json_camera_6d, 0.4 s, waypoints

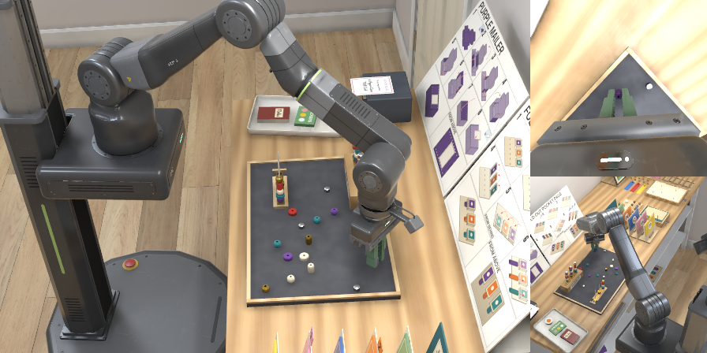R 218 160 1658, 6 76 64, -64 52 -56, 12. Camera 1244, -6 -77 -64
{"arm": {"position": [0.218, 0.160, 1.658], "rotation": [0.763, 0.379, -0.525, -0.644, 0.522, -0.559], "gripper": 0.012}}

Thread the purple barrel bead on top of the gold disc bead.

{"arm": {"position": [0.171, 0.096, 1.685], "rotation": [0.763, 0.376, -0.526, -0.644, 0.522, -0.560], "gripper": 0.000}}
